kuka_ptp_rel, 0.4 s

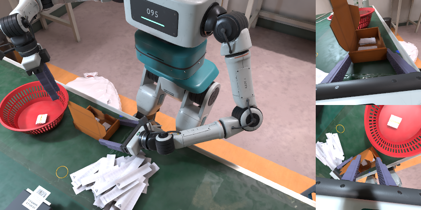R joints 85 48 -75 95 -81 91 84, 485 -189 196, -2 27 -96, -60 -77 -20, 45. L joints 16 34 -43 96 -80 46 -74, 410 -13 21, 12 -92 -36, -99 -13 0, 103. Torso joints 328. Base. Camera 797 526 881, -53 -41 -74, -61 79 -1

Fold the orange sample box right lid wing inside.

R: PTP_REL {A1 -6.85, A2 -1.63, A3 -2.22, A4 -1.21, A5 -3.33, A6 -7.20, A7 -1.12}
L: PTP_REL {A1 0.01, A2 -0.01, A3 -0.03, A4 0.02, A5 -0.06, A6 -0.03, A7 0.04}
L: GRIP(97.9)
